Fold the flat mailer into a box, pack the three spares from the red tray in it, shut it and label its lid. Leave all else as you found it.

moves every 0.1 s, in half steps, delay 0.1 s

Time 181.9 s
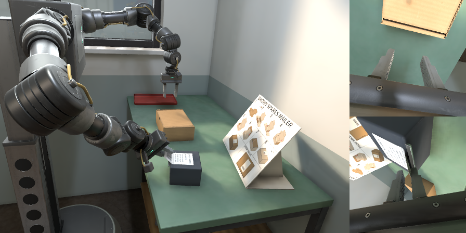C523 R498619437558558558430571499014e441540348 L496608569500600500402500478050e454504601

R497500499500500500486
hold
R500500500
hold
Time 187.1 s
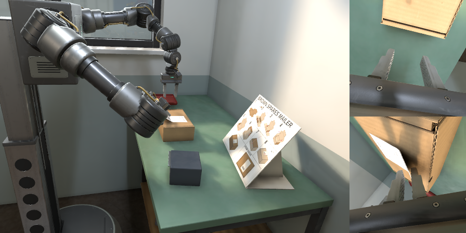C523 R494619524544558569431571484014e478572411 L496608569500600500402500478050e454504601

hold
R500500500
hold
hold
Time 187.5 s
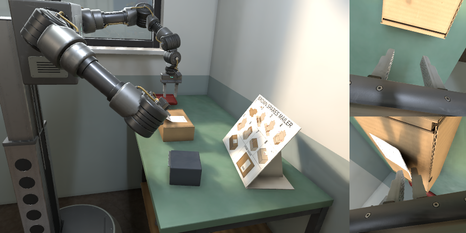C523 R494619525544558569431571484014e479572411 L496608569500600500402500478050e454505601

hold
R479488485500500500536
R459474467
R469464437e492480441
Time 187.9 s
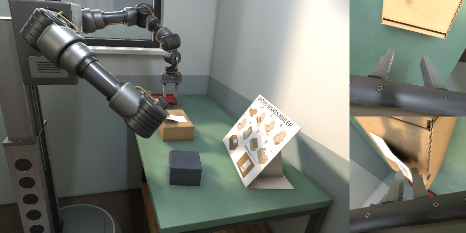C523 R490617522544558569431571484031e478572408 L496608569500600500402500478050e454505601

R489458417e494460418 L501500494
R506458406e492448407 L509504470
R507462407e486446409 L520508442
R509466418e483450418 L528512418
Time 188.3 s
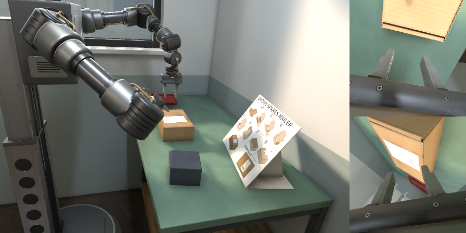C523 R489609507544558568431571484050e477566395 L497608566500600500402500478050e455505599

R505472435e482458435 L532514406
R503482460e489472462 L531514401
L531516404
R500500500 L529522409
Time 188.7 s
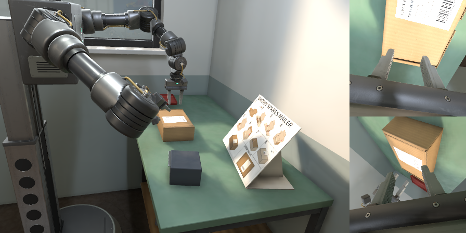C523 R490604495544558569431571484050e473557382 L503611547500600500402500478050e462509584

L527530416
L520534425
L514534441
L509522466
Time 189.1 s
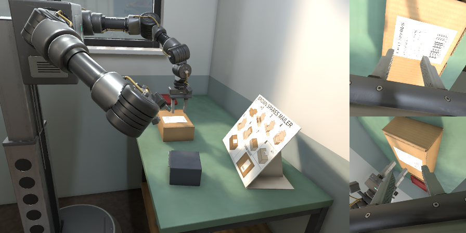C523 R490605495544558569431571484050e473557382 L508617531500600500402500478050e465516566

L501508487
hold
hold
L499500503500498500500
